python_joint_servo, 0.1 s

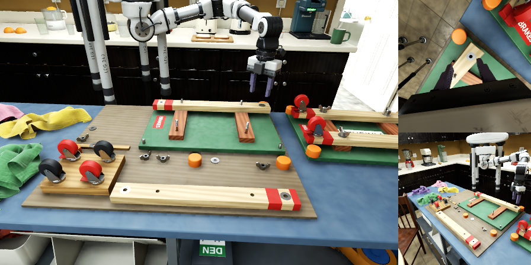R joints -75 104 97 93 76 82 -121, 718 262 921, 1 0 -100, 97 25 1, 55. Torso joints 617. Base. Camera 1288 -400 1263, -70 47 -54, 55 83 2
arm.servo_j([-1.312, 1.821, 1.693, 1.627, 1.330, 1.432, -2.111])
arm.gripper.move(0.055)
torso.move(0.617)
base.move(0.000, 0.000, 0.000)

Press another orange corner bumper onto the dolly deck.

arm.servo_j([-1.229, 1.828, 1.692, 1.659, 1.327, 1.425, -2.176])
